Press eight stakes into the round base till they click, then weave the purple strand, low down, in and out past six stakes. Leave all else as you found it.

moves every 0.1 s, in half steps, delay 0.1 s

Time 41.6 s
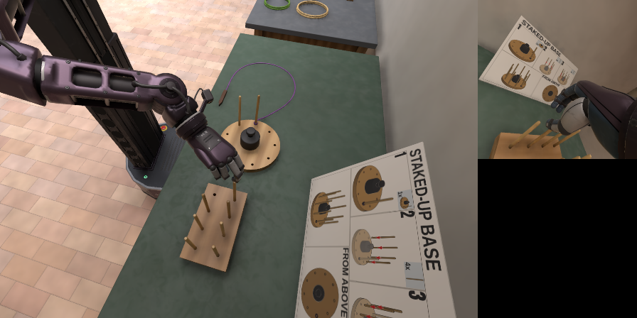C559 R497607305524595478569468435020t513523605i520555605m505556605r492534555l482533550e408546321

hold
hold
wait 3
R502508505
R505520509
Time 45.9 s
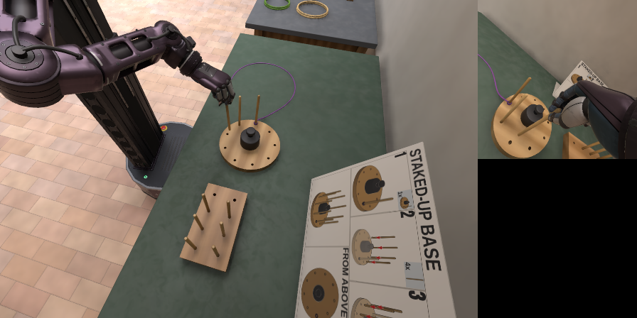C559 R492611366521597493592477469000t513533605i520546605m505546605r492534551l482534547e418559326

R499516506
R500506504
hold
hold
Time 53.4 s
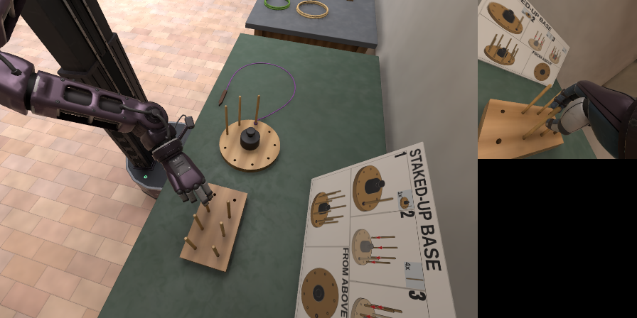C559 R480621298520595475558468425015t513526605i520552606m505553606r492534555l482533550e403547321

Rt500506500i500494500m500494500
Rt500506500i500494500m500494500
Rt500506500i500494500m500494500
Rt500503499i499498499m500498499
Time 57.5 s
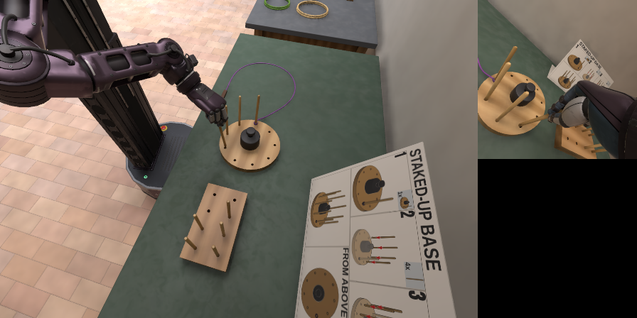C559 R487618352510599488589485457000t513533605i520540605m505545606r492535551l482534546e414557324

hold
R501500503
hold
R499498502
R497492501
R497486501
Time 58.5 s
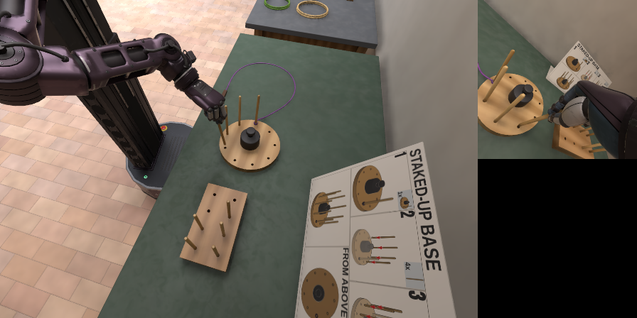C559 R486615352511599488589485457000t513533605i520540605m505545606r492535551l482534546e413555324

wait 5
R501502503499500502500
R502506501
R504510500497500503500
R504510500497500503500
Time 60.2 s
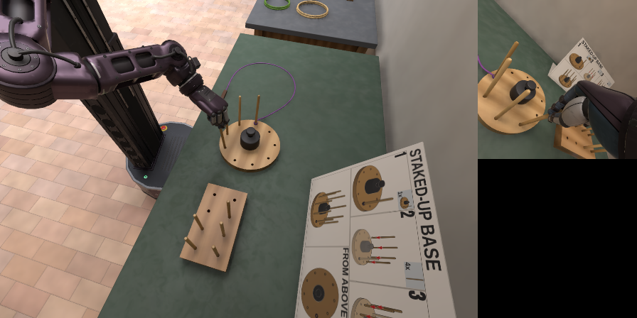C559 R488621352507599485589487457000t513533605i520541605m505545606r492535551l482534546e416559325

R504510506498500504500
R501510503
R499512502
R499498502
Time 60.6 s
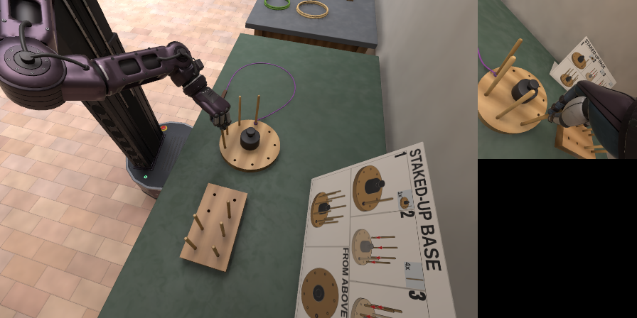C559 R489622352505599484590489457000t513533605i520541605m505545606r492535551l482534546e417561326

hold
hold
R499498502
hold
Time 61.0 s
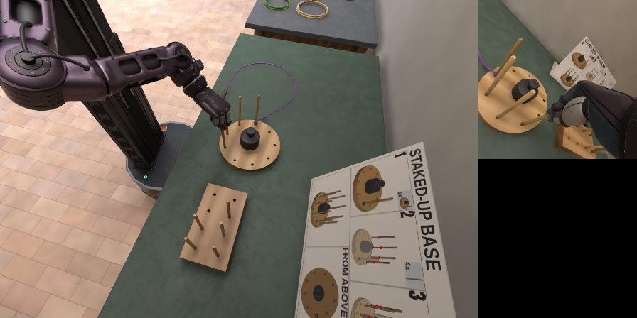C559 R489622352504599484590489457000t513533605i520541605m505546606r492535551l482534546e417560326

hold
Rt500505498i499500499m500497498
Rt500502499i501505501m500499499r499500501l500500501
Rt500495499i500508500m500505499
Rt500491500i500509500m500508500r500500502
Rt500490500i500512500m500508500l500500501
Ri501512500m500506500r500500502l500500501
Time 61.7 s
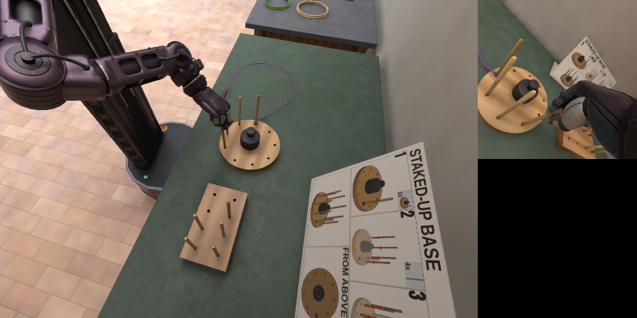C559 R489622352505599484590489457013t513526605i520550605m505553606r492535552l482534547e417560326

Ri500508500m500503500l500500501
Ri500502500m500501500r500500502l500500501
Ri499499500l500500501
R498490504i500498500m500499500l500500501
R499476502r500499501
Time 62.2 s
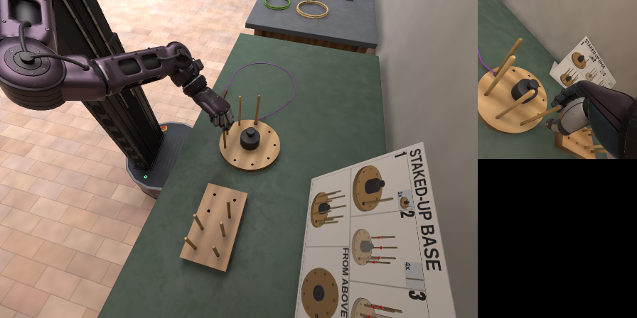C559 R488622352504599484590489457020t513523605i520556606m505556606r492535554l482534548e417560326

R499452502
R500432500
R502426481499504497500l501499501
R504434458498508495500
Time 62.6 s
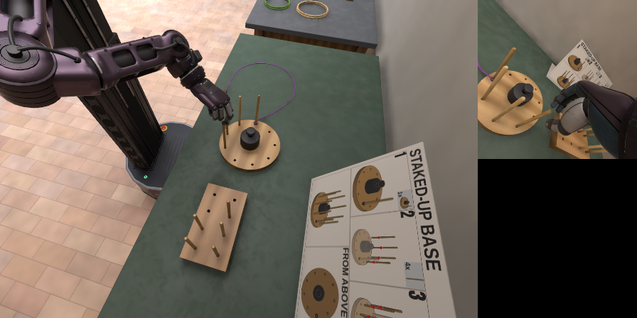C559 R488612352505599484590489457020t513523605i520556606m505555606r492534555l482534549e415555324

R503460429499512493500
R506484408499516488500
R506502398499518487500
R506504398498520486500
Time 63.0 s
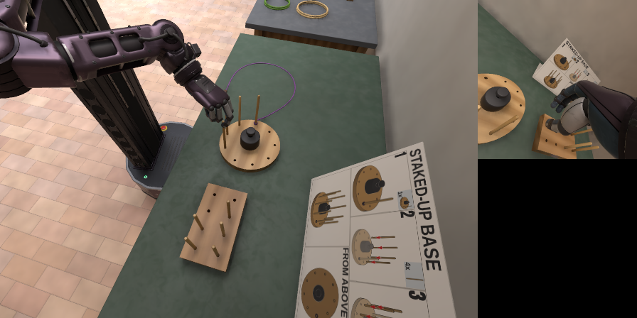C559 R490605336509598482584483449020t513523605i520556606m505555606r492533555l482533550e409548321

R505504399497520488500
R506504398497518488500
R504504397498518486500
R504502397498518486500
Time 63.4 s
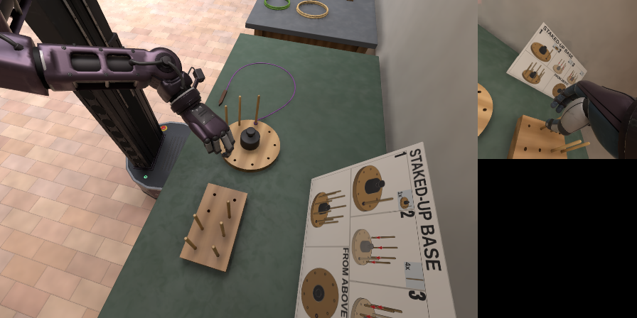C559 R491606318514597480576476440020t513523605i520556606m505555606r492533555l482533550e406545321

R505502406497518488500
R506502417498516490500
R505502441497512492500
R501500463498508495500
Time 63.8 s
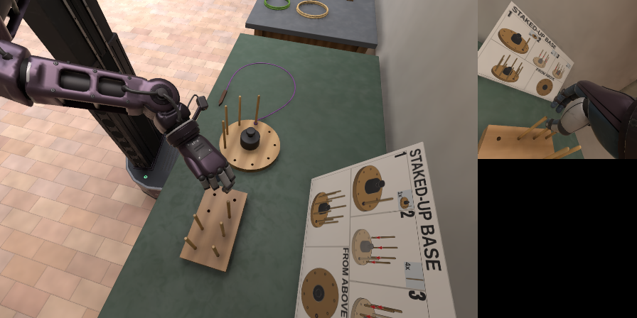C559 R492607298520595477566469431020t513523605i520556606m505555606r492533555l482533550e405545321

R500500485
hold
hold
hold
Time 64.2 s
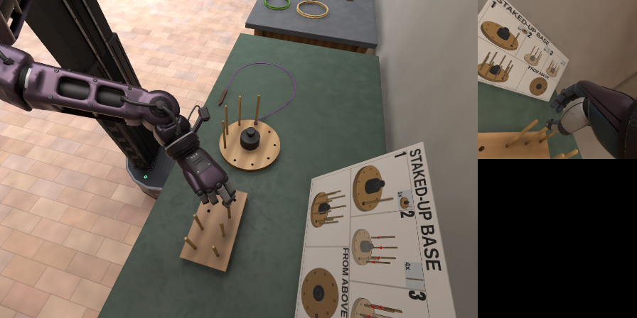C559 R493607292521595475563467429020t513523605i520556606m505555606r492533555l482533550e406546321

hold
R502508505
R506518507
R509532510
R510542511
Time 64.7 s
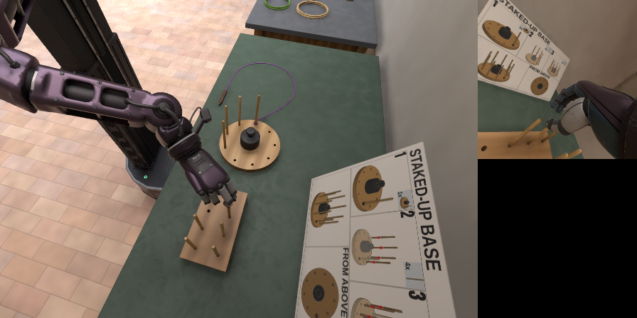C559 R494610293521595475563467429020t513523605i520556606m505555606r492533555l482533550e407549321

R507544510e517520506
R502542505
R499532502
R498526504
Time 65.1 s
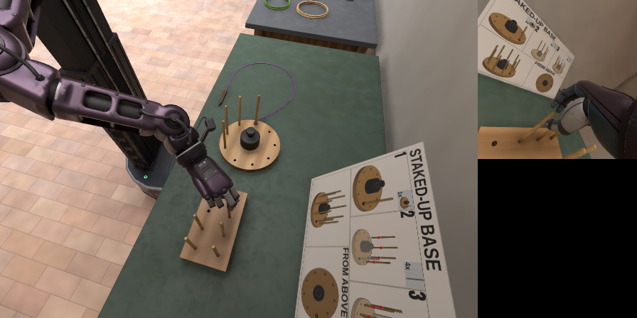C559 R494619294521595475563467430020t513523605i520556606m505555606r492533555l482533550e410553323

R499514502
hold
hold
Rt500505500i500494500m500494500
hold
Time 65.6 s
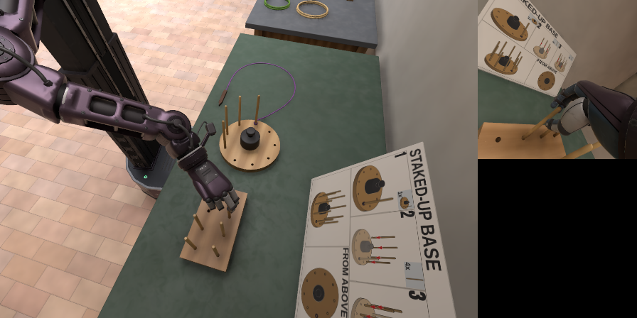C559 R494621294521595475563467430019t513523605i520555606m505555606r492533555l482533550e411554323

Rt500505500i500494500m500494500
Rt500505500i500493500m500494500
Rt500505500i500494500m500494500
Rt500505500i500493500m500494500
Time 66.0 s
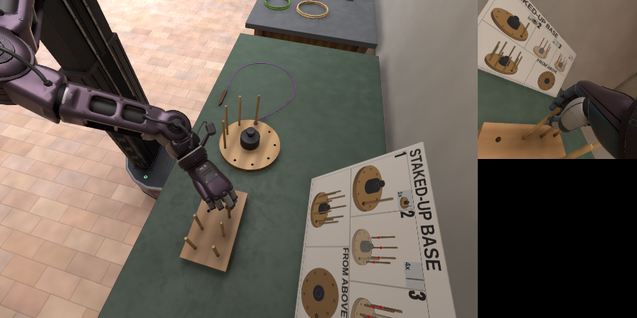C559 R494621294521595475563467430005t513529605i520547606m505547606r492533555l482533550e411554323

R499496502
R499486502t500505498i499496498m500498498
R501472503r500500498l500500498
R500448504t501506498i499498499
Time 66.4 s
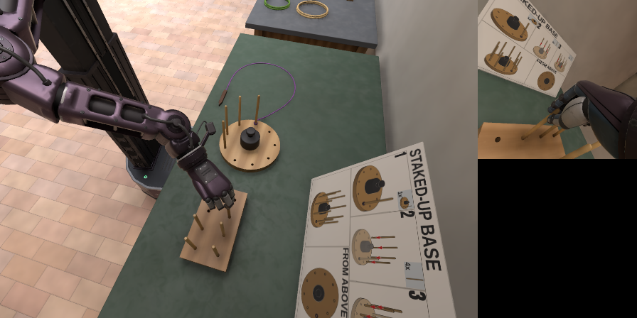C559 R494619294521595475563467430000t513531605i521544606m506544606r492533555l482533550e410553323

R501430512t501504498i499498499r500500497l500500498
R502440545502500501500l500500498
R506464579504500502500
R507488602505500504500
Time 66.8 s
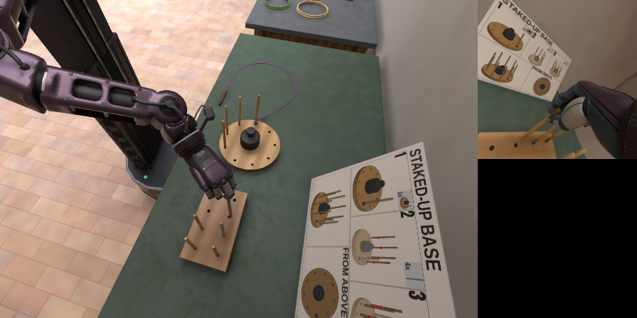C559 R495608300521595476563468429000t513531604i520544605m506544605r492533552l482533547e408548321

R510500610505500504500r500501499l500501499
R510506610505500504500
R509506607505500504500
R509506603505500504500e540528513
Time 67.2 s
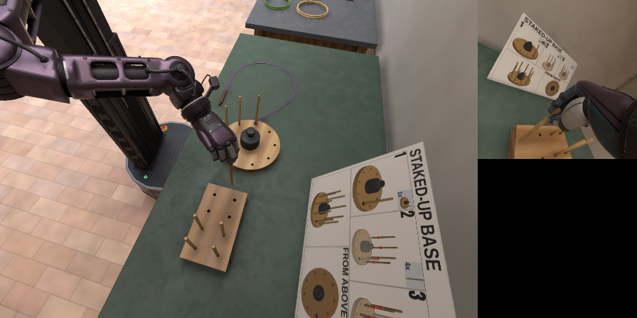C559 R496608318519596478564471428000t513531604i520544605m506544605r492534551l482534546e412552322

R508508595505500504500e546518514
R507514578505500504500e555488509
R505520553e555464505
R502522525e538470504
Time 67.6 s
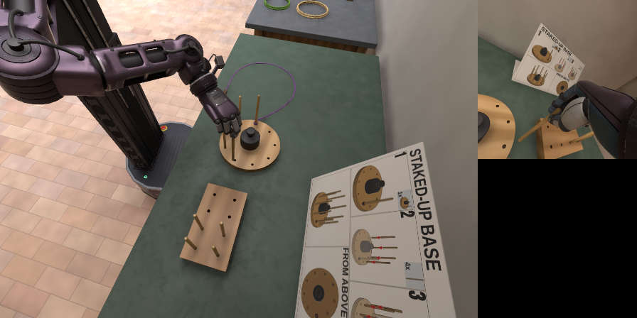C559 R498611339516597482564476427000t513531604i520544605m506544605r492534551l482534546e424553325

R498524510
R497516503
hold
hold
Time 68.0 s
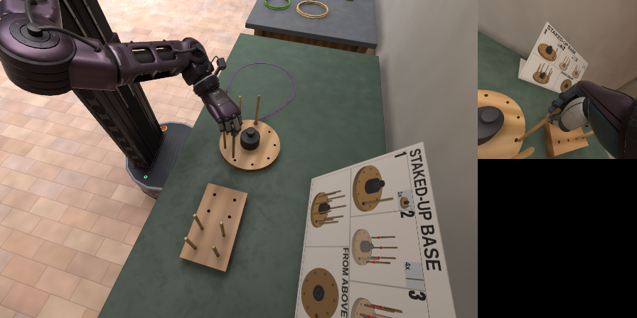C559 R498614340516597482564476427000t513531604i520544605m506544605r492534551l482534546e426552326

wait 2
R501502503
R504506502
R505508502
R505510502
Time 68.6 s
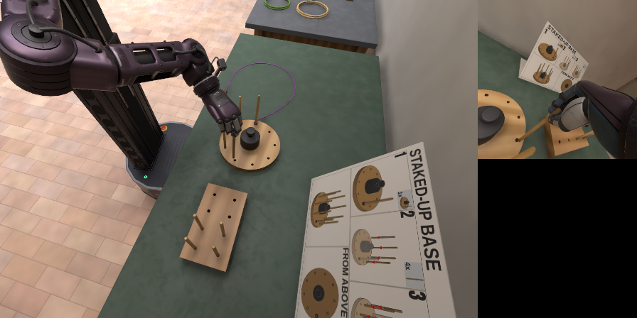C559 R498615340516597482564476427000t513531604i520544605m506544605r492534551l482534546e427552326

R505510502
R502510501
R499510502
R499512502
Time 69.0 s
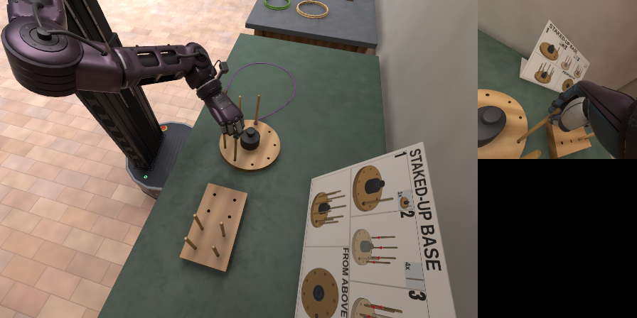C559 R499617340516597482564476427000t513531604i520544605m506544605r492534551l482534546e428554327

R498512504498500499500
R496510505497500497500
R493508506
R493510506498500495500
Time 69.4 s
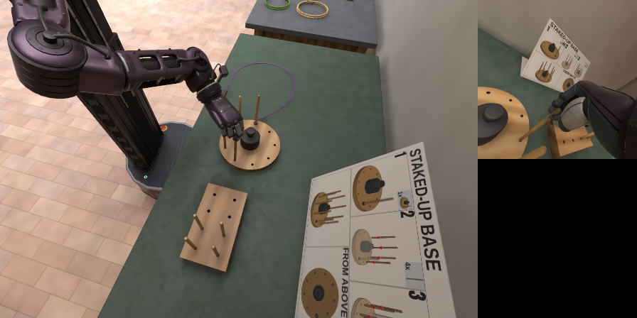C559 R499620340517597481564475428000t513531604i520544605m506544605r492534551l482534546e428555327

R494510504
R497510503
R498510504t500504499
R498514504
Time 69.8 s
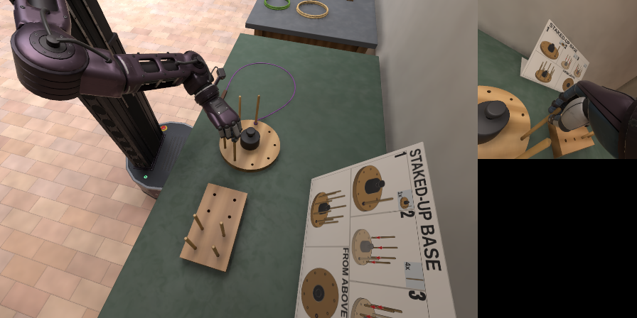C559 R498622341519596480564473428000t513532604i520544605m506544605r492534551l482534546e428556328

R499498502
hold
hold
hold
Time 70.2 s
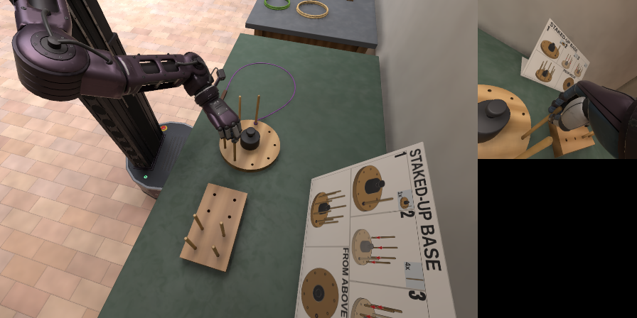C559 R498622341519596480564473428000t512532604i520544605m506545605r492534551l482534546e427556328

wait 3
Rt501500500i499500500m500501500r500500501l500500501
Rt500495501i500506500m500506500r500500502l500499502
Rt500491501i501511501m500510500r500501503l500499503
Ri501511500m500509500r500500503l500499503
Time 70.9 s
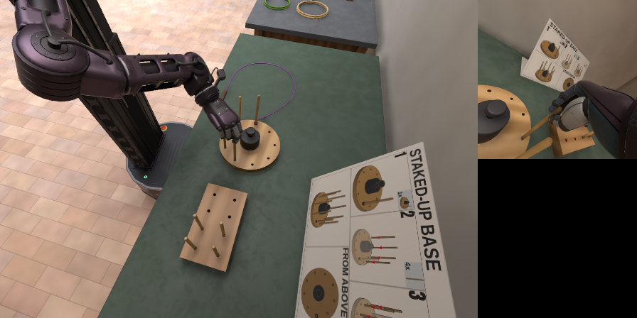C559 R498622341519596480564473428009t513529604i520549606m506550605r492534553l482533548e427556328

Ri499506500m500506500
R499500502i499502499m500502500
hold
R499498502
R499488502
